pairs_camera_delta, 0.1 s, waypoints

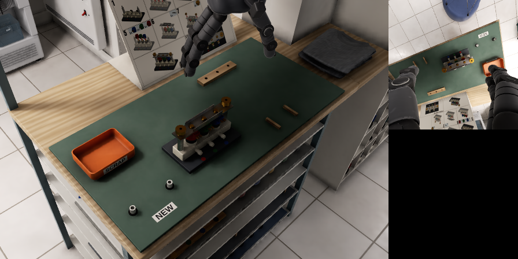R 72 -150 795, -4 69 72, -95 21 -25, 152, tips 0 -92 177, 15 90 178, -15 90 178. Base. Camera 785, 4 -69 -72

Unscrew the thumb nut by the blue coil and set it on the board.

position x=+2 y=+0 z=+0 | base forward=+0 left=-16 turn_left=+1.2
